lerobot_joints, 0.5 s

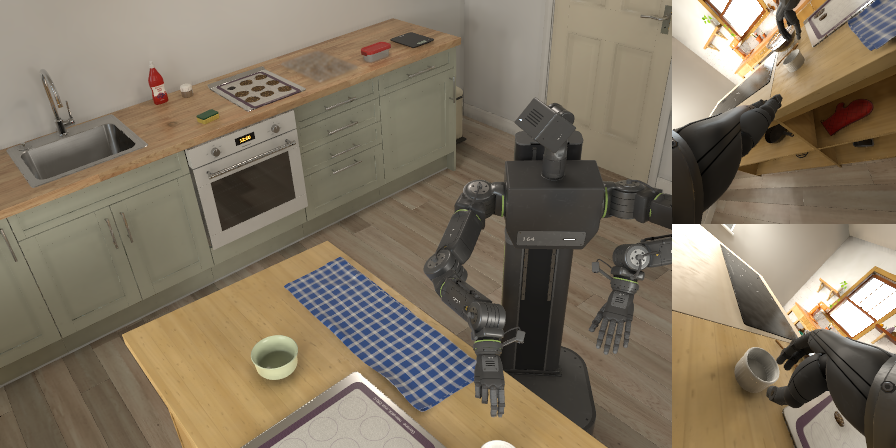R joints 77 22 -53 57 39 -58 26, 773 -185 1024, 32 1 -95, 95 5 32, 31, tips 13 17 104, 20 61 105, 5 61 105, -8 34 56, -17 33 50. L joints 101 48 -94 122 63 -66 61, 510 99 1009, 8 -3 -100, -94 34 -9, 25, tips 46 -87 62, 23 -121 81, 3 -128 86, -15 -122 82, -34 -103 71. Torso joints 672. Camera 1780 -265 2217, -81 -19 -56, -16 98 -10
{"right_j1.pos": 76.9, "right_j2.pos": 22.3, "right_j3.pos": -52.9, "right_j4.pos": 57.1, "right_j5.pos": 38.5, "right_j6.pos": -57.5, "right_j7.pos": 26.0, "right_grip.pos": 39, "right_thumb_x.pos": 12.6, "right_thumb_y.pos": 17.4, "right_thumb_z.pos": 104.2, "right_index_x.pos": 19.9, "right_index_y.pos": 60.8, "right_index_z.pos": 105.0, "right_middle_x.pos": 5.0, "right_middle_y.pos": 61.5, "right_middle_z.pos": 104.9, "right_ring_x.pos": -8.2, "right_ring_y.pos": 33.8, "right_ring_z.pos": 55.7, "right_little_x.pos": -17.4, "right_little_y.pos": 32.9, "right_little_z.pos": 50.0, "left_j1.pos": 101.2, "left_j2.pos": 48.3, "left_j3.pos": -94.0, "left_j4.pos": 121.6, "left_j5.pos": 62.5, "left_j6.pos": -65.9, "left_j7.pos": 61.1, "left_grip.pos": 31, "left_thumb_x.pos": 46.5, "left_thumb_y.pos": -86.9, "left_thumb_z.pos": 62.4, "left_index_x.pos": 22.8, "left_index_y.pos": -120.6, "left_index_z.pos": 81.1, "left_middle_x.pos": 3.3, "left_middle_y.pos": -128.4, "left_middle_z.pos": 85.7, "left_ring_x.pos": -15.2, "left_ring_y.pos": -121.6, "left_ring_z.pos": 81.6, "left_little_x.pos": -33.9, "left_little_y.pos": -103.1, "left_little_z.pos": 71.4, "t1.pos": 671.8}

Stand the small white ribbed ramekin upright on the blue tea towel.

{"right_j1.pos": 76.7, "right_j2.pos": 19.2, "right_j3.pos": -53.4, "right_j4.pos": 50.9, "right_j5.pos": 37.5, "right_j6.pos": -52.8, "right_j7.pos": 24.9, "right_grip.pos": 39, "right_thumb_x.pos": 12.8, "right_thumb_y.pos": 17.5, "right_thumb_z.pos": 104.0, "right_index_x.pos": 19.9, "right_index_y.pos": 60.0, "right_index_z.pos": 104.7, "right_middle_x.pos": 5.0, "right_middle_y.pos": 61.0, "right_middle_z.pos": 104.6, "right_ring_x.pos": -8.3, "right_ring_y.pos": 33.4, "right_ring_z.pos": 55.2, "right_little_x.pos": -18.0, "right_little_y.pos": 32.9, "right_little_z.pos": 50.1, "left_j1.pos": 101.2, "left_j2.pos": 48.3, "left_j3.pos": -94.0, "left_j4.pos": 121.6, "left_j5.pos": 62.5, "left_j6.pos": -65.9, "left_j7.pos": 61.1, "left_grip.pos": 32, "left_thumb_x.pos": 46.9, "left_thumb_y.pos": -87.4, "left_thumb_z.pos": 62.2, "left_index_x.pos": 22.9, "left_index_y.pos": -120.5, "left_index_z.pos": 81.2, "left_middle_x.pos": 3.4, "left_middle_y.pos": -128.4, "left_middle_z.pos": 86.0, "left_ring_x.pos": -14.8, "left_ring_y.pos": -121.3, "left_ring_z.pos": 82.2, "left_little_x.pos": -34.0, "left_little_y.pos": -103.1, "left_little_z.pos": 71.5, "t1.pos": 671.8}
